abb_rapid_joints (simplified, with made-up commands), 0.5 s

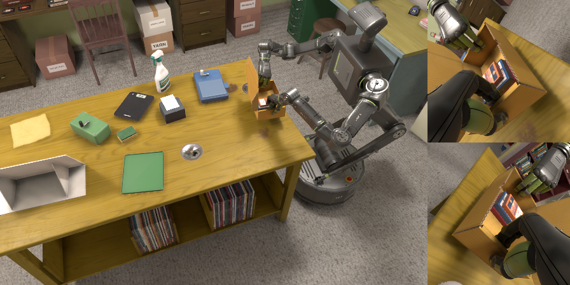R joints 43 38 -23 107 79 -92 -51, 469 -176 870, 27 1 -96, 0 100 1, 4, tips 15 37 124, 23 56 125, 6 56 125, -10 43 56, -22 41 51. L joints 68 37 -62 105 83 -68 -35, 476 49 873, 26 -1 -96, 2 100 0, 4, tips 15 -37 124, 23 -56 126, 6 -56 126, -10 -43 56, -22 -42 51. Torso joints 313. Base. Camera 997 1245 2125, -10 -64 -76, -98 19 -3
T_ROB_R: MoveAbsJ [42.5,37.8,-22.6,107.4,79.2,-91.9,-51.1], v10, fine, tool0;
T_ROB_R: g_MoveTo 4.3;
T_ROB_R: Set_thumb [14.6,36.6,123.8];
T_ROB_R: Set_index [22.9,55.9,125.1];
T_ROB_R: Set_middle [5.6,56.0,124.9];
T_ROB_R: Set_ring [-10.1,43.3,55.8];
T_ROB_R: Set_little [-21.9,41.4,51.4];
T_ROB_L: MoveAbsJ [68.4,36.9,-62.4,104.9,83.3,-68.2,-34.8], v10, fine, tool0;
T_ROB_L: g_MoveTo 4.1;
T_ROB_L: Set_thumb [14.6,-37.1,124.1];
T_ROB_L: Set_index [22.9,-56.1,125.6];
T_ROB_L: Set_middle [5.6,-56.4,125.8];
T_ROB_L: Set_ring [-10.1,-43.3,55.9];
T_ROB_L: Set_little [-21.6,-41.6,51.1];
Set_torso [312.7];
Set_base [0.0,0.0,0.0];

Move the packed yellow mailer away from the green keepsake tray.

T_ROB_R: MoveAbsJ [42.6,37.8,-22.7,107.7,79.1,-92.0,-50.8], v150, fine, tool0;
T_ROB_R: g_MoveTo 0.0;
T_ROB_R: Set_thumb [16.1,55.9,115.8];
T_ROB_R: Set_index [20.9,44.2,120.2];
T_ROB_R: Set_middle [5.2,46.0,119.9];
T_ROB_R: Set_ring [-10.3,43.2,55.4];
T_ROB_R: Set_little [-21.2,40.6,52.3];
T_ROB_L: MoveAbsJ [68.4,37.2,-62.3,105.2,83.4,-68.2,-34.7], v80, fine, tool0;
T_ROB_L: g_MoveTo 0.0;
T_ROB_L: Set_thumb [16.9,-59.1,115.1];
T_ROB_L: Set_index [20.9,-44.1,120.7];
T_ROB_L: Set_middle [5.2,-44.9,120.3];
T_ROB_L: Set_ring [-10.2,-43.6,55.6];
T_ROB_L: Set_little [-20.9,-40.7,51.2];
Set_base [21.7,-82.4,5.6];
